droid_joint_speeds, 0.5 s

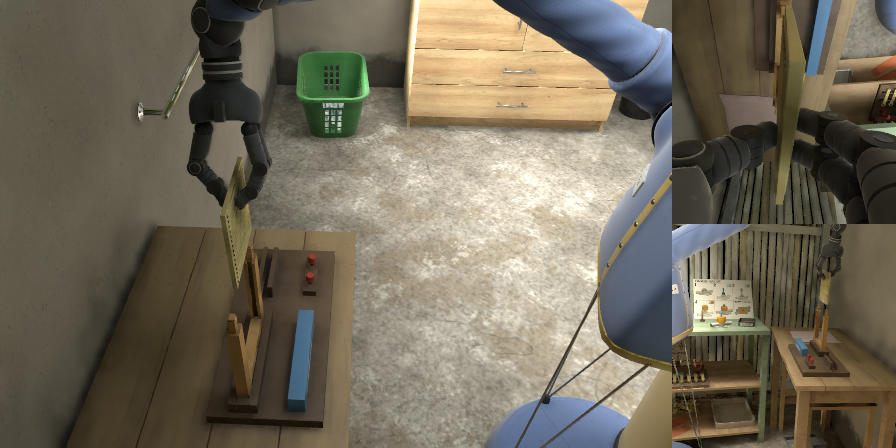R joints 122 -7 -107 58 -69 54 -30, 810 322 436, -15 35 -93, -96 -29 4, 6, tips 0 -14 176, 15 14 177, -15 14 178. Torso joints 611. Base. Camera 417 983 1023, 24 -72 -65, -95 -32 0

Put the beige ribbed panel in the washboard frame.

[0.00, -0.06, 0.01, -0.04, 0.00, 0.00, 0.02, 1.00, 0.000, 0.000, 0.000, 0.000, 0.000, 0.000, 0.000, 0.000, 0.000, 0.000, 0.000, 0.000, 0.000]
